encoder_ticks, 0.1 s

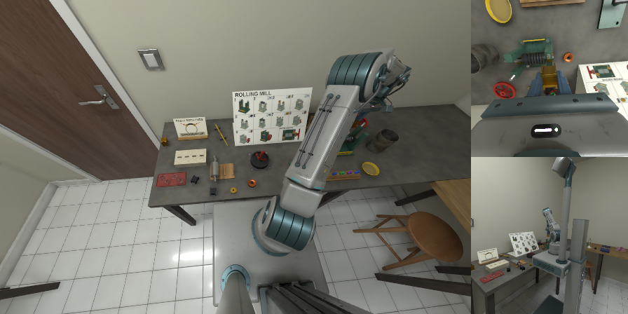R joints 27 48 -35 73 27 67 -64, 486 -451 1028, 0 0 -100, -2 100 0, 28. Torso joints 569. Base. Camera -7 144 1566, 53 -4 -85, -8 -100 0
2358,2588,1654,2876,2354,2815,1317,28,569,0,0,2048

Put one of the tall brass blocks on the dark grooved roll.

2349,2597,1638,2879,2371,2813,1312,0,568,0,0,2048
